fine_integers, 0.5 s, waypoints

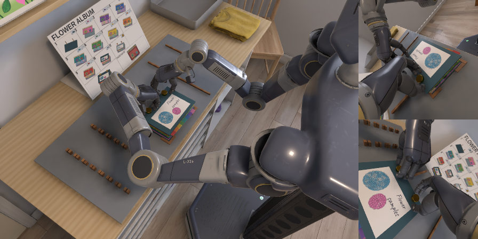R 538 -62 83, 0 0 -100, 85 53 0, 34, tips 15 23 125, 24 71 125, 7 71 125, -10 41 66, -22 39 60. L 538 51 81, 0 0 -100, 31 95 0, 34, tips 15 -22 124, 24 -71 125, 6 -71 125, -10 -41 66, -21 -39 60. Base. Camera 162 547 941, 24 -51 -83, -85 -53 7
53834,-6249,8335,15143,27501,60,3367,1459,2257,12455,2386,7129,12547,661,7120,12523,-1022,4050,6601,-2172,3947,5963,53763,5098,8144,-4857,-31013,-19,3374,1504,-2228,12403,2397,-7124,12519,646,-7079,12509,-983,-4051,6588,-2114,-3879,5982,0,0,0

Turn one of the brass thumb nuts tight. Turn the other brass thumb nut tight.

53836,-6251,8307,15176,27489,54,491,1536,3182,12455,2388,6025,12551,660,6140,12526,-1023,4052,6617,-2162,3957,5939,53771,5106,8147,-4857,-31013,-14,1919,1519,-2912,12402,2398,-6201,12522,646,-6422,12524,-988,-4056,6585,-2083,-3870,5989,1,10,2
